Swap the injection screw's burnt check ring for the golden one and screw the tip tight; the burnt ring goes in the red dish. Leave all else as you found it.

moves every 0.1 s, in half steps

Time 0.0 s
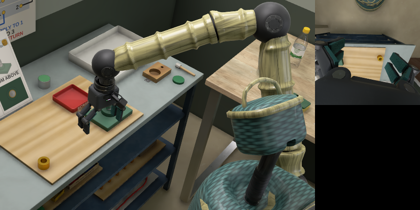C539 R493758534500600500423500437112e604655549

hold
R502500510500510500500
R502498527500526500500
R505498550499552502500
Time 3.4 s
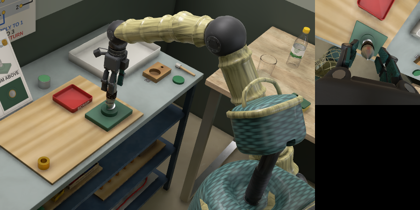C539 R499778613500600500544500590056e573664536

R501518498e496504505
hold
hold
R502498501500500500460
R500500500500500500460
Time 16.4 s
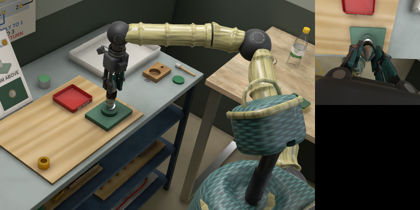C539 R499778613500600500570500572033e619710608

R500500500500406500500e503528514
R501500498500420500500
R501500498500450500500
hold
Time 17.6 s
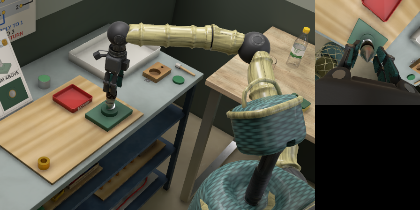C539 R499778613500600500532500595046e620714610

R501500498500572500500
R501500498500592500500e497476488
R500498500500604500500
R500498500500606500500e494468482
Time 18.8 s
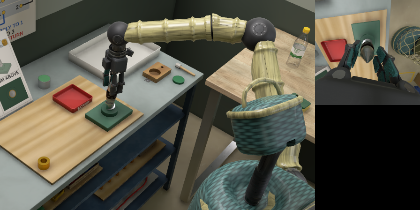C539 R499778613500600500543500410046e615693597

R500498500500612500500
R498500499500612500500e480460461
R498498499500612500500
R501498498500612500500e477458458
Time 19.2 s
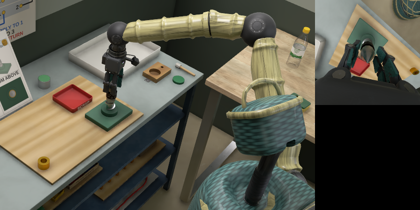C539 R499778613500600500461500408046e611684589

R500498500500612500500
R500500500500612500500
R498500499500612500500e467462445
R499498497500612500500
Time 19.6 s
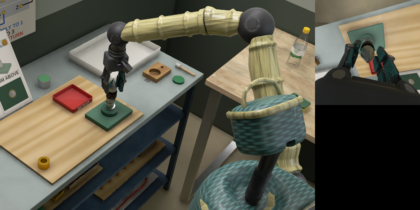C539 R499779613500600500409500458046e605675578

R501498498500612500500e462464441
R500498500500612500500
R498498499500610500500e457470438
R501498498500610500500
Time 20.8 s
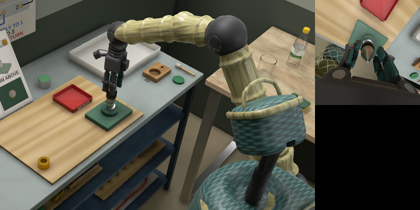C539 R499779613500600500542500591040e574664538

R502500501500514500460
R501500498500502500467
R501500498501494498500
R501500498501468498500
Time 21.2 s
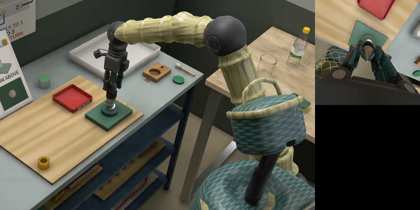C539 R499779613500600500541500591032e573664537

R501500498500436500500
R501500498502410501500e550496556
R500500500502394501500
R500500500500388500500
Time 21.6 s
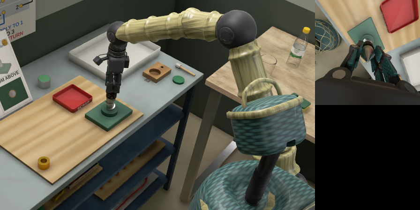C539 R499779613500600500485500599032e582664547

R500500500500386500500e560508573
R500500500500386500500
R500500500499388502500e558520574
R500500500499388502500
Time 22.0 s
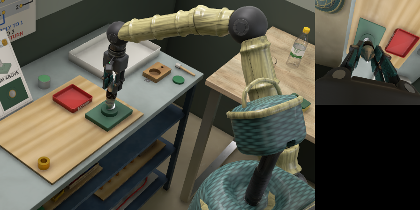C539 R499778613501600501411500545032e593667561

R500500500500388500500e552530572
R500500500498388499500
R500500500498388499500
R500500500498388499500e539540562
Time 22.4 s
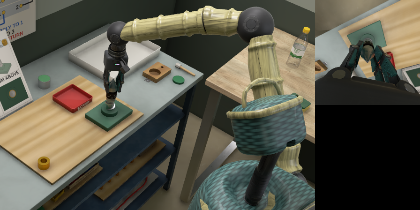C539 R499778613500600501407500463032e603673575

R500500500498388499500
R500500500498388499500e532544557
R500500500500388500500
R500500500500388500500e526546550
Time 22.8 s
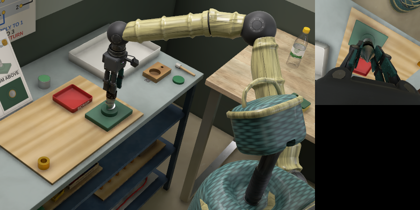C539 R499778613500600500456500410032e610682587

R500500500500388500500
R500500500500388500500e521546544
R500500500500388500500
R500500500500388500500e515544537
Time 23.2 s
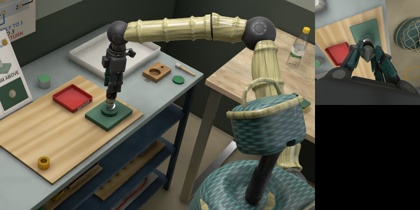C539 R499778613500600500547500412032e615691596

R501500498500388500500
R501500498500390500500e512540529
R501500498500392500500
R501500498500394500500e507538525
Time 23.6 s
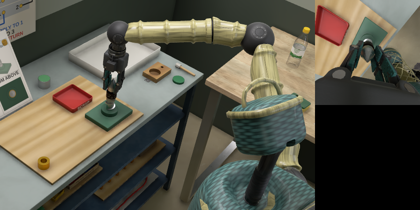C539 R499777613500600500594500465032e618700603

R501500498500394500500
R501500498500392500500e506538522
R501500498500392500500
R501500498500392500500e503534519
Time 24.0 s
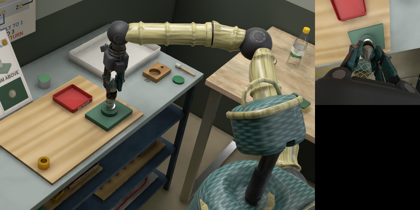C539 R499777613500600500590500543032e619708607

R501500498501394498500
R501500498500402500500e502530516
R501500498500414500500
R501500498501442498500
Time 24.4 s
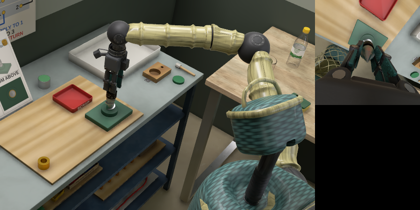C539 R499777613500600500534500594032e620714610

R501500498501474498500
hold
hold
R501500498500502500513
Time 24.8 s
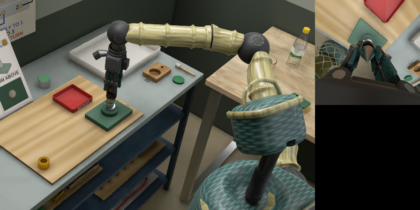C539 R499777613500600500528500596032e619714611

hold
hold
hold
R498500499501506498500
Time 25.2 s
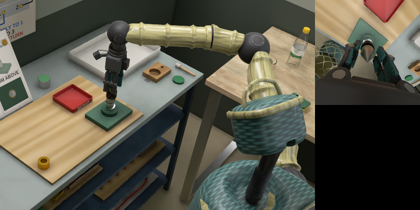C539 R499777613500600500529500596046e620714611

R500500500500534500500e499496497
R500500500500564500500
R501500498500588500500e498476488
R499498497500602500500
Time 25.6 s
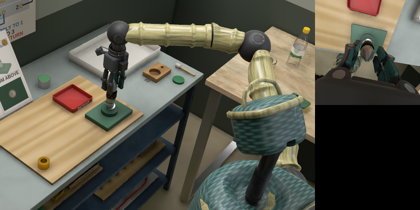C539 R499778613500600500573500569046e619711609

R500498500500606500500e498470484
R500498500500606500500
R500500500500606500500e494468482
R498498499500606500500
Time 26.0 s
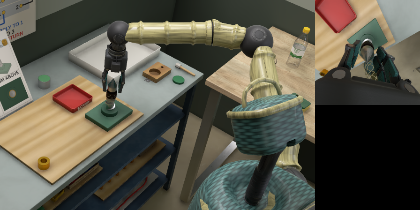C539 R499778613500600500600500496046e618704605

R501498498500608500500e493466480
R500498500501608498500
R500500500501608498500e489464474
R498498499500610500500
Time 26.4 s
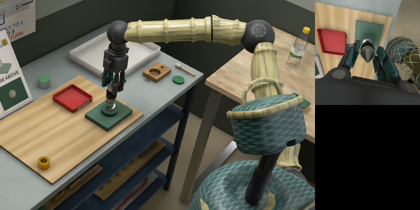C539 R499778613500600500565500424046e616696600

R501500498500610500500e489460469
R501498498502612501500
R500500500500612500500e483458463
R498498499500612500500
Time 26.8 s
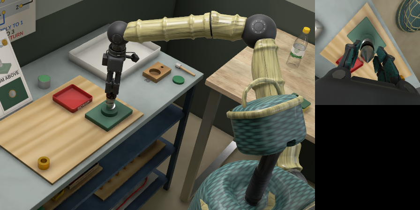C539 R499778613500600500488500401046e613687593

R500498500500612500500e479460458
R501498498500612500500
R501500498500612500500e473460452
R500498500500612500500
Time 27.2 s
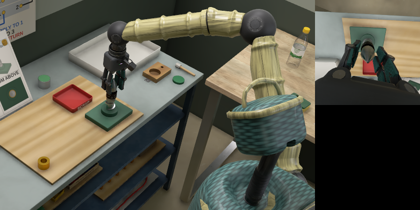C539 R499778613500600500418500443046e608678583

R498498499500610500500e466462447
R498498499500610500500
R500500500500612500500e460466440
R500498500500612500500
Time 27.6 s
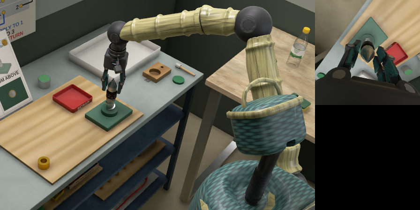C539 R499778613500600500403500524046e600670570

R501498498500612500500e454472435
R501498498500612500500
R498500499500610500500e450480433
R498500499500612500500
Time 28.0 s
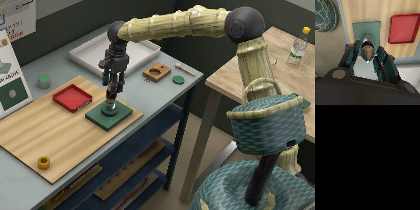C539 R499778613500600500452500588046e589665556

R500500500500612500500e445490431
R501498498500610500500
R500498500500600500500e450500440
R498500499500584500460
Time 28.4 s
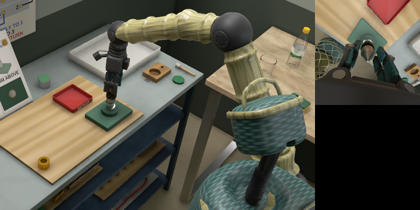C539 R499778613500600500529500596046e578663542

R500500500500554500460
R500500500500522500460
hold
hold
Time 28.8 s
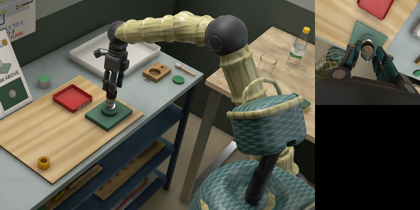C539 R499778613500600500545500590034e574664537

R500500500501498498460
hold
R501500498500478500500
R501500498500448500500e533496536
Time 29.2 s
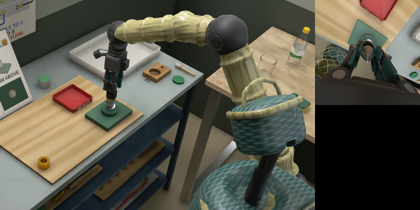C539 R499778613500600500534500594033e574664538

R501500498500418500500
R500500500500398500500
R500500500500390500500e559504571
R500500500500388500500
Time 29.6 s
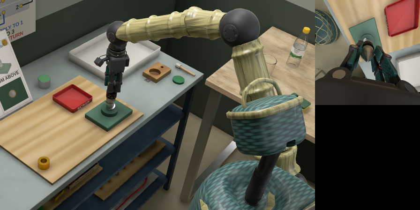C539 R499778613501600501460500592033e585664550

R500500500499388502500
R500500500499388502500e558520574
R500500500498388499500
R500500500498388499500e551530574
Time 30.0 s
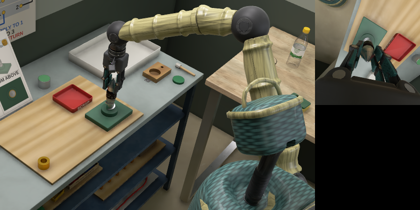C539 R499778613500600501409500541033e596668565

R500500500498388499500
R500500500498388499500
R500500500498388499500e541540563
R500500500500388500500
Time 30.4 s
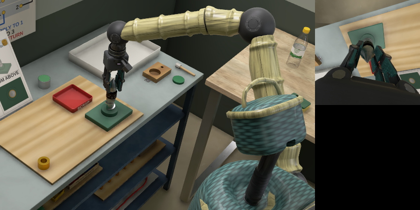C539 R499778613500600500414500450033e605675578

R500500500500388500500e534544558
R500500500498388499500
R500500500498388499500
R500500500500388500500e524546545
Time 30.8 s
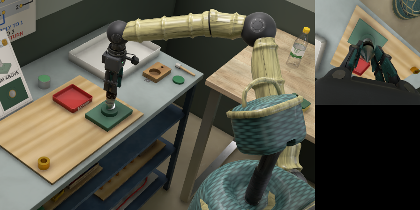C539 R499777613500600500470500405033e611684589

R500500500500388500500
R500500500500388500500e520546541
R500500500500388500500
R500500500498388499500
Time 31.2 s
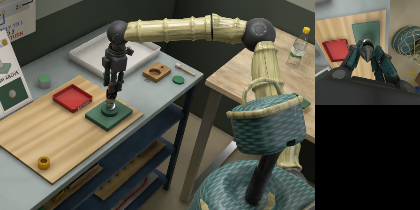C539 R499777613500600501560500420033e616693598

R500500500498390499500e513544531
R500500500498392499500
R500500500498394499500
R501500498500394500500e508536523
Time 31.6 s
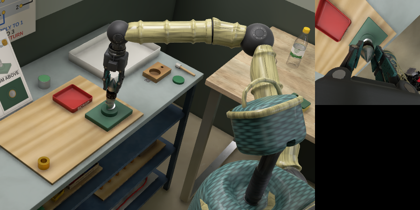C539 R499777613500600500598500478033e618701604

R501500498500394500500
R501500498500392500500e504536521
R501498498500392500500
R500496500498392499500e502532516
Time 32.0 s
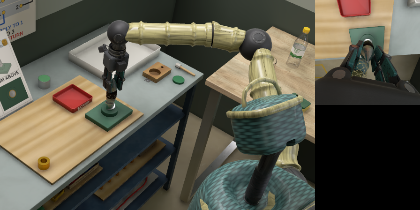C539 R499777613500600500583500555033e619709608

R501492498498400499500
R501488498500412500500e500524511
R501486498502432501500e501516509
R501492498500464500500
